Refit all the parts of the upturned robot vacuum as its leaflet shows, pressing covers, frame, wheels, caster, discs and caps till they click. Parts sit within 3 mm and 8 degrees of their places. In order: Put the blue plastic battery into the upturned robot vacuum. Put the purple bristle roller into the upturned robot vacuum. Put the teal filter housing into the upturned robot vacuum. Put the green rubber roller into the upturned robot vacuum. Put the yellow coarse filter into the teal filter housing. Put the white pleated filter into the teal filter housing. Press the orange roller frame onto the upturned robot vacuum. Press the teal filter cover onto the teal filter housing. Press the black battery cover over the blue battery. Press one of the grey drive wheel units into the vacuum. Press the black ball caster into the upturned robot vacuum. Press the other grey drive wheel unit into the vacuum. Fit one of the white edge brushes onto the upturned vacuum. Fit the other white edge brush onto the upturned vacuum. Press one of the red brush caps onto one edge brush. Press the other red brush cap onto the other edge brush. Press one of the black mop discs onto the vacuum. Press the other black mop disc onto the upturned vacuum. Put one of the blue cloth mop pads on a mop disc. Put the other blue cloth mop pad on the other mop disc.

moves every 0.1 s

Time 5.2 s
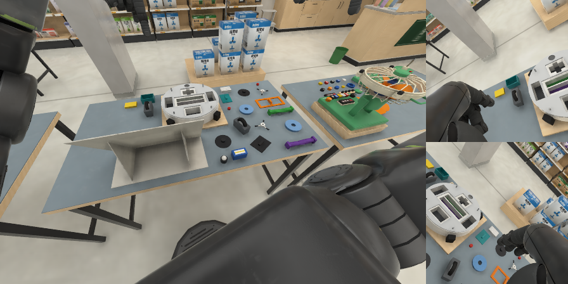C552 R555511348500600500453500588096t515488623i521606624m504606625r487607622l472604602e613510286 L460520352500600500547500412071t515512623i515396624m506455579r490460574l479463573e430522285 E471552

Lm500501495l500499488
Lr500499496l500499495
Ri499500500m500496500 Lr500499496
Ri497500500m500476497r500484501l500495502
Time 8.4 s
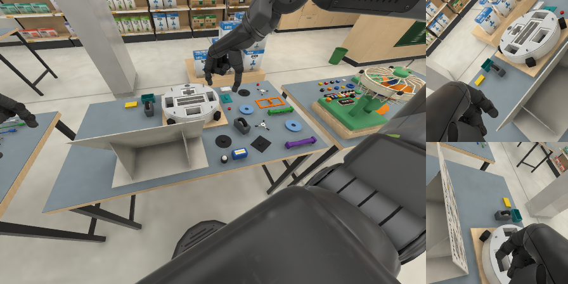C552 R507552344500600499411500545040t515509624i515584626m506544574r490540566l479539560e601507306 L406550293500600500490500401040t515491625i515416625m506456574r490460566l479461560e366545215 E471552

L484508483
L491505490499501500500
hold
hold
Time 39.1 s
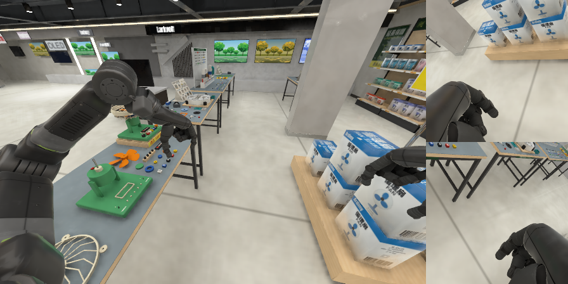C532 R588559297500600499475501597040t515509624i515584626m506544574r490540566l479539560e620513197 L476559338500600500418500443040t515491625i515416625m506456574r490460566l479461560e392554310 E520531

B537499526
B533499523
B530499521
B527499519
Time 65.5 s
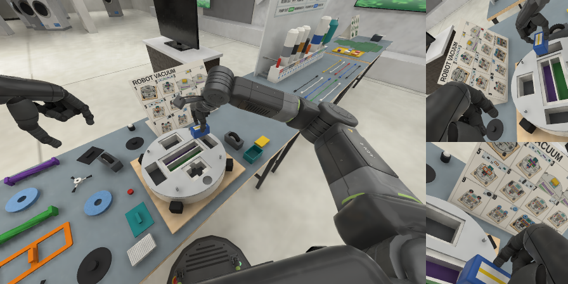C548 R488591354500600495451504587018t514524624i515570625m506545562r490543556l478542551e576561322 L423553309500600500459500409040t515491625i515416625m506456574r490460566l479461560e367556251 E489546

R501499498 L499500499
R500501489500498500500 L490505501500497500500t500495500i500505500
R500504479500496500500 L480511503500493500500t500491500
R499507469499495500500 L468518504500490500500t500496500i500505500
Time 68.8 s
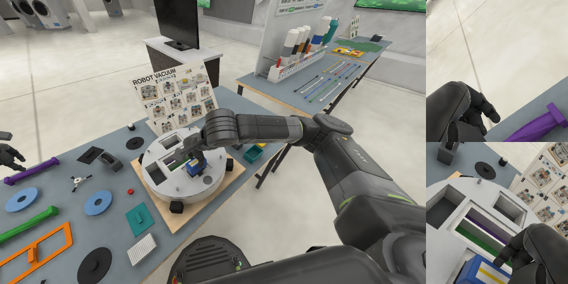C548 R486602322502600492434507575018t515524624i515570625m506545562r490543556l478542551e578569320 L311620330500600500565500424025t515481625i515425626m506457575r490460566l479461559e369572245 E489546

hold
hold
hold
R500505500502501500500 L500509499
R499510501503502501500 L499519500
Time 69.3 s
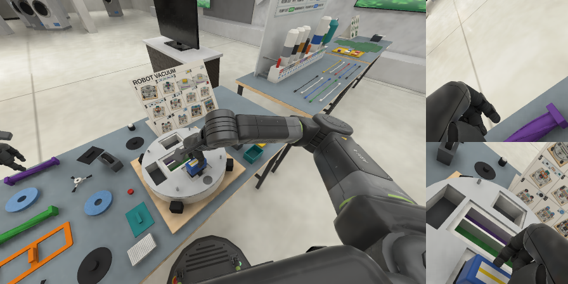C548 R485603322502600493435507575018t515524624i515570625m506545562r490543556l478542551e578569320 L311621330500600500565500424025t515481625i515425626m506457575r490460566l479461559e369572246 E489546

R499511500 L499522500
R500507500 L500517499t500495500i500503500
R501503500 L501512499t500493500i500505500
R502499501 L502509499i500505500
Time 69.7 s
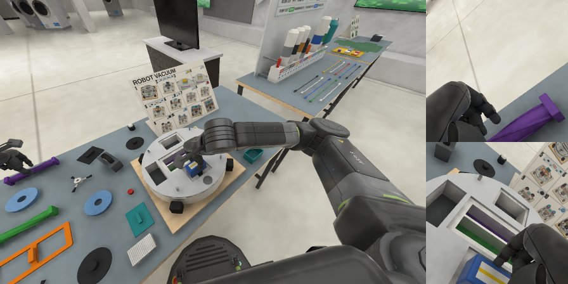C548 R485607322501600494435505576018t515524624i515570625m506545562r490543556l478542551e578572320 L311629331500600500565500424020t515478625i515427626m506457575r490460566l479461559e370575247 E489546

R502498502 L501505499t500494500i500505500
R502499502 L501502499t500495500i500505500
R502500500503500500500 Lt500495500i500505500
R502501498505501501500 Lt500495500i500506500
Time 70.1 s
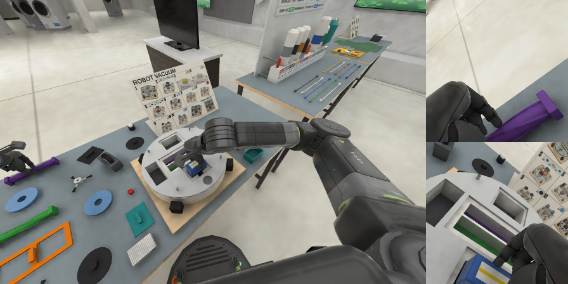C548 R485607323501600496436504576018t515524624i515570625m506545562r490543556l478542551e579572320 L311631331500600500565500424012t515472625i515433626m506457575r490460566l479461559e371576248 E489546

R501503496505500502500 Lt500496499i500505499
R501505496504500501500 Lt501487496i502513496m500500497r500500497l500500499
R501510497503500500500 Lt502479493i503520493l501500497
R501513498 Lt502477491i503522492m500500497r500500497
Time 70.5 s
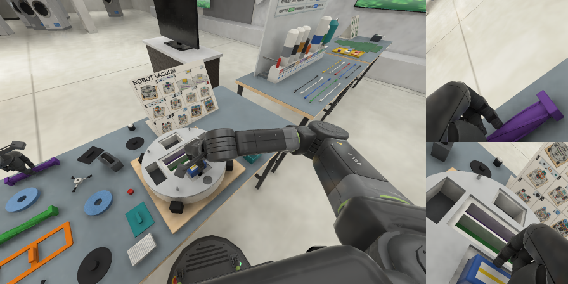C548 R485610322500600502436498577019t515524624i515570625m506545562r490543556l478542551e579574319 L311631331500600500565500424009t515470625i515435625m506456572r490460564l479461558e370576248 E489546

R501513499 Lt502476491i503522492m500500497r500500497l501499497
R502510499 Lm500500497r500500497
R501505499 Lt502477492i504523492m500500497r500500497l500500498
Lm500500497r500500497l500500498
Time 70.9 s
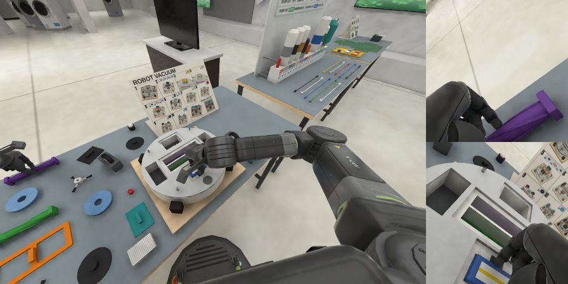C548 R485615322500600502436498577019t515524624i515570625m506545562r490543556l478542551e579577318 L311631331500600500565500424009t515469624i515435625m507456569r490460561l479460555e371576248 E489546

hold
Lm500500497r500499497l500499498
hold
Lm500500497l500499498
Lr499499499
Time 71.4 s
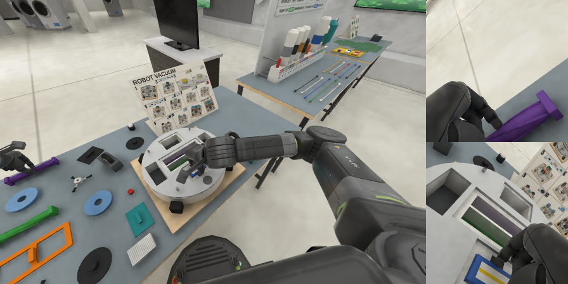C548 R485615322500600502436498577019t515524624i515570625m506545562r490543556l478542551e579577318 L311631331500600500565500424009t515470624i515435625m507456564r490459557l478459552e371576248 E489546

L501498498
Lm500499499r500499499
hold
hold
R501499500t501511497i501489497 L502488499r499499499
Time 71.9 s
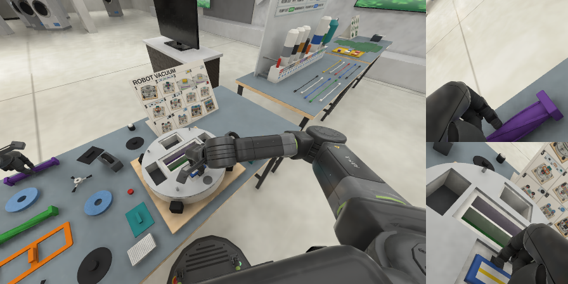C548 R485615322500600502436498577019t515524624i515570625m506545562r490543556l478542551e579577318 L311631330500600500565500424009t515469624i515435625m507455563r490458556l478459551e370576247 E489546

R501500500t501500500i500499500 L506477500
Rt500499500i500501500 L521473501500499500500
R502499499t500499500i500502500 L540477502499500500500
Rt500498500i500502500 L553480503498500499500
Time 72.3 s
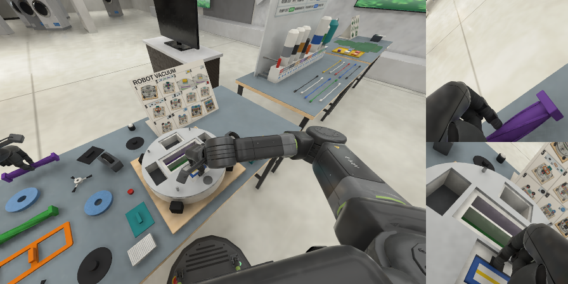C548 R485615322500600502436498577021t515522624i515571625m506545562r490543556l478542551e580577318 L319623331500600500566500425009t515469624i515435625m507455563r489457556l478459551e368573241 E489546

R502497499t500498500i500501500m500500501r500499501l500500501 L559480505e495492485
R502489499t500492500i500506500m500499504r500499502l500499501 L562480505499500499500
R504479500t500485500i500511500m500499506r500498506l501498505 L563480505499500499500
R515475506t500484500i500515500m500500506r500499505l500499503e513482501 L563481505498500498500
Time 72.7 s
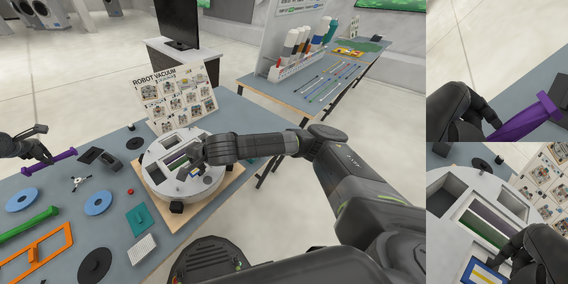C548 R486611322500600502436498577031t515515624i514578625m506544566r490542558l478541552e579575318 L344615333501600498566498425009t515469624i515435625m507455563r489457556l478459551e366571236 E489546

R529478513m500500506r500499503l501498505e530481494 L562481505498500498500
R543486519t500495500m500500505r500500502l501499504e546483484 L564483505
R551495522499499500500m500499504r500500502 L565486505498500499500
R555499524r500500502l500500502 L566489505
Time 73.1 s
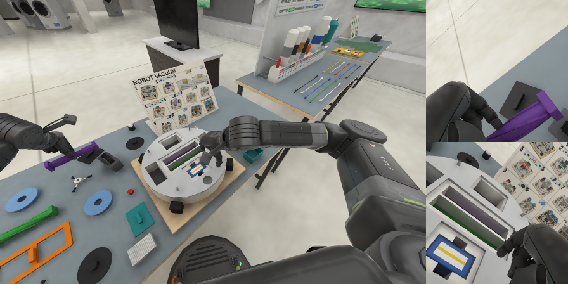C548 R501605329500600502435499576047t515504624i514588625m506544573r490541563l479539558e597568312 L370609335502600496566496425009t515469624i515435625m507455563r489457556l478459551e368573242 E489546

R555500524499499500500t500501500r500500502l500500502 L565490506498500499500
R554503524m500500501r500500502 L564492506498500498500
R555506525 L564493506e517509535
R553510524r500499501 L564493505498501499500e520507537
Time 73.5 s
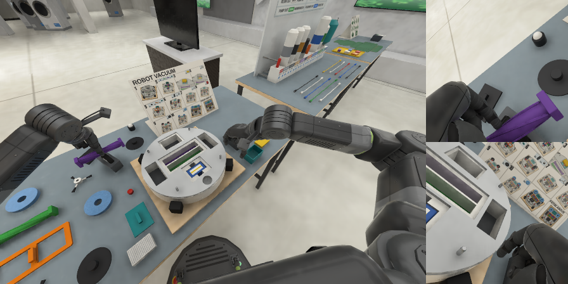C548 R524607340500600501435499576046t515505624i514588625m506543574r490541565l479539560e615564296 L396606337504600494566493425009t515469624i515435625m507455563r489457556l478459551e373578255 E489546

R551513522500499500500r500499501 L563492505e524507540
R546515520 L564493505498500499500e527504541
R538513517 L563493505e525490541
R529512513500500500500 L564495505499500499500e523477540
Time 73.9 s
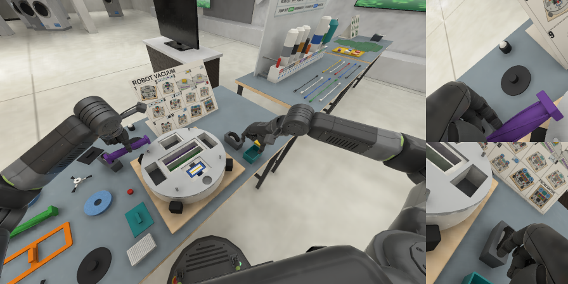C548 R543613348500600500434499575046t515505624i514588625m506543574r490540566l479539560e624561285 L423603339505600492566491425009t515469624i515435625m507455563r489457556l478459551e384578272 E489546

R520511508 L563498505498500499500e524470540
R510506504 L562500504498500498500e528469538
L561502504e532468536
R500498499500500500500 L555503504499500499500e533468531
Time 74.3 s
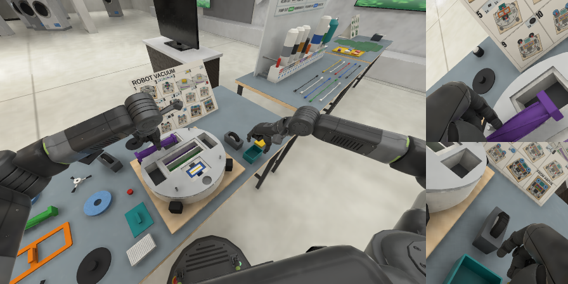C548 R549616351499600500434500575046t515505624i514588625m506543574r490540566l479539560e625560283 L450603341506599490566488426009t515469624i515435625m507455563r489457556l478459551e396565288 E489546

L547503503499500499500e531471525
L535504502e526477518
L524506500e519485512
L512504500e510493506
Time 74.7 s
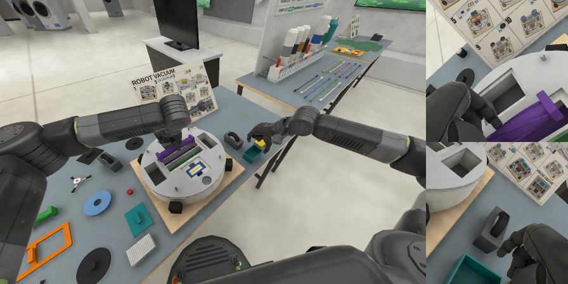C548 R549616351499600500434500575046t515505624i514588625m506543574r490540566l479539560e624560283 L466606342506599489566488426009t515469624i515435625m507455563r489457556l478459551e407555296 E489546

hold
hold
R499499499
hold
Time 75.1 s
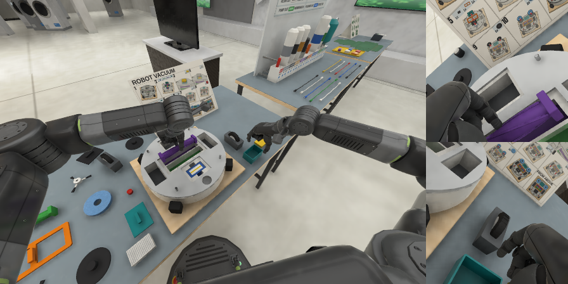C548 R549616351499600500434500575046t515505624i514588625m506543574r490540566l479539560e625560283 L467606342507599489566487426009t515469624i515435625m507455563r489457556l478459551e408555296 E489546

hold
R498499499 L499499499
L498499499
R498499498
hold
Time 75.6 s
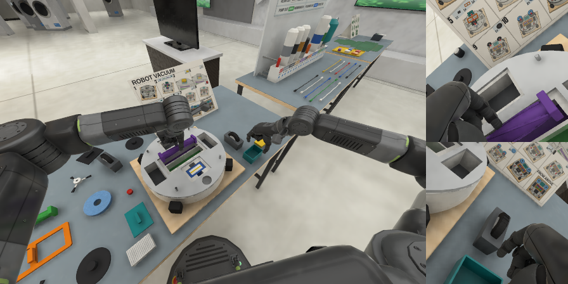C548 R548616351499600500434500575046t515505624i514588625m506543574r490540566l479539560e624561283 L467606342507599489566487426009t515469624i515435625m507455563r489457556l478459551e407555296 E489546

L499499498
hold
R499504499 L499502499t502479493i504521492
R498513500 L500509499500500499500t502480494i504520493
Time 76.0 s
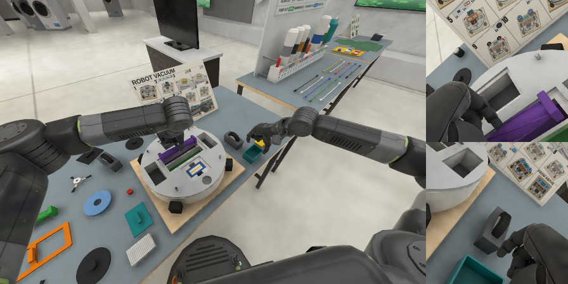C548 R548617351499600500434500575046t515505624i514588625m506543574r490540566l479539560e624561283 L467607342507599489566487426009t515470624i516435625m507455563r489457556l478459551e407555296 E489546

R498519500500501499500 L501512498t502481494i503520493
R499519500 L500510498i502519494
R499515499t500505500i500495500 L500505499t502481494i502518494
R499512499 L501502500501500499500t502482494
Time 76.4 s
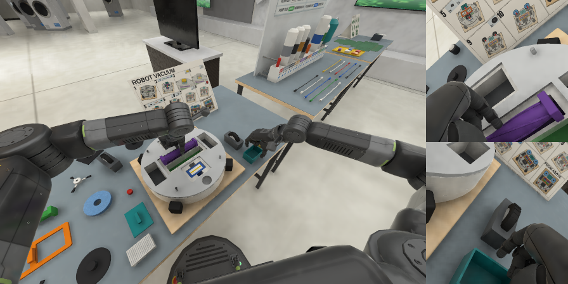C548 R548625351500600500435500576042t515507624i514586625m506543574r490540566l479539560e624563284 L467611342508599489566487426009t515470624i516435625m507455563r489457556l478459551e407558296 E489546

R499507499 L501501501
R499503499t500504500i500495500 L499501500501500499500
R500501498t500504500i500495500 L498501500502500500500
Rt500504500i500495500 L498501500503500501500
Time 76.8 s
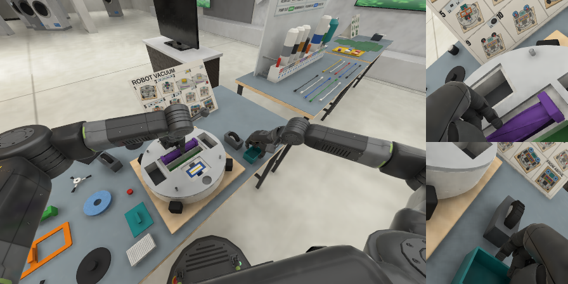C548 R548627351500600500435500576035t515512624i514580625m506543574r490540566l479539560e623564284 L467612342508599491566488425009t515470624i516435625m507455563r489457556l478459551e407558296 E489546

R500499499t500503500i500495500 L499500499505500503500
Rt500499500i500499500 L500500497506500505500
Rt501506500i501494500m500500499r500500499l500500499 L501500496506500505500
Rt501513499i502488499m500500497r500500497l500500497 L501500496505500504500
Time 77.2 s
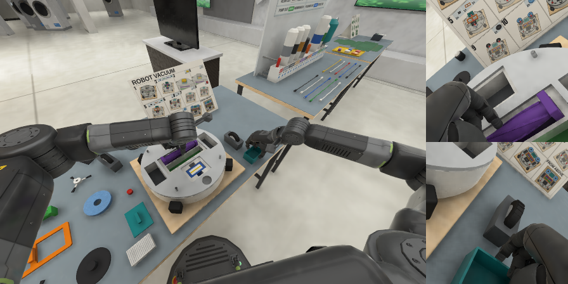C548 R548627351500600500435500576033t515513624i515578626m506543574r490540565l479539559e623564284 L467613342502600499566498425009t515470624i516435625m507455563r489457556l478459551e408558296 E489546

Rt501518498i502483497l501500497 L500499497503500502500
Rm500500497r500500497
Rt501519497i502481496m500500497r500500497l501501498
Ri502482497m500500497l501500498
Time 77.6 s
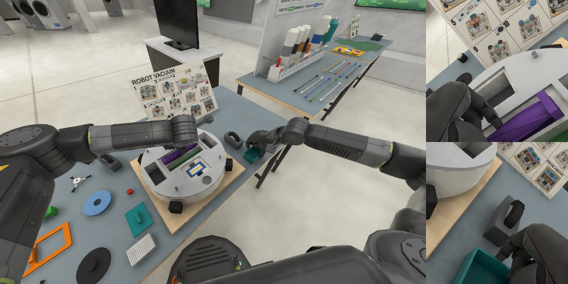C548 R548627351500600500435500576032t515514624i515577625m506543570r490540561l479540556e623564284 L467613342501600501566500425009t515470624i516435625m507455563r489457556l478459551e409558297 E489546

Rm500500497r500500497l500500498 L500499499
Rm500500497r500500497l500500498 L500500499t501491498i501509498
Lt501500500i500501500
Rm500500497r500501498l500501498 L499500499t500501500i500499500
